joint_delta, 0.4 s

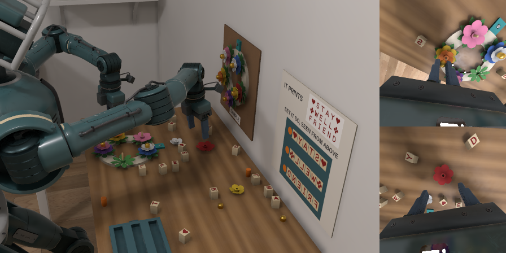R joints 100 -3 -107 50 -76 77 -136, 590 28 75, 14 2 -99, 12 -99 -1, 73. L joints 102 55 -99 128 97 -87 82, 351 194 76, -1 0 -100, 17 -99 0, 15. Torso joints 267. Base. Camera 28 -1060 753, 39 79 -48, 90 -43 1

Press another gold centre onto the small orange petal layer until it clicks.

R462466494402483477410500 L489484500488490508504494 B500500500
